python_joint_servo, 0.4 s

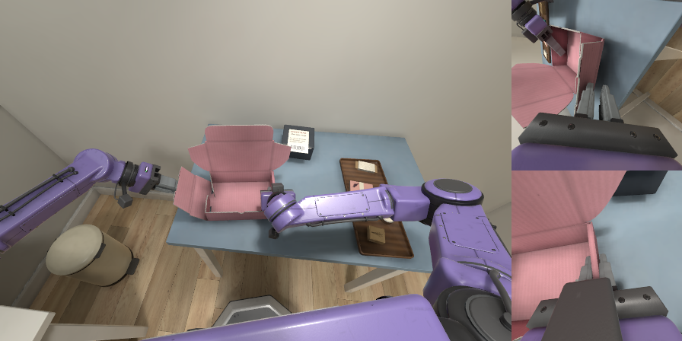R joints 65 45 83 127 -133 -101 128, 475 -118 36, 71 -6 -71, -9 -100 -1, 13. L joints 63 64 104 98 -36 -70 32, 501 180 84, 0 -76 -65, 6 65 -76, 15. Torso joints 727. Base. Head -8 53. Camera 124 -10 635, 60 -8 -80, -14 -99 0
right.servo_j([1.136, 0.791, 1.456, 2.216, -2.322, -1.763, 2.227])
right.gripper.move(0.013)
left.servo_j([1.095, 1.116, 1.816, 1.703, -0.632, -1.214, 0.551])
left.gripper.move(0.015)
torso.move(0.727)
base.move(0.000, 0.000, 0.000)
head.move(-0.139, 0.926)

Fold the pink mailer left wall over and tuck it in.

right.servo_j([1.137, 0.779, 1.457, 2.211, -2.307, -1.785, 2.232])
right.gripper.move(0.000)
left.servo_j([1.150, 1.104, 1.772, 1.935, -1.070, -0.964, 0.868])
left.gripper.move(0.055)
torso.move(0.726)
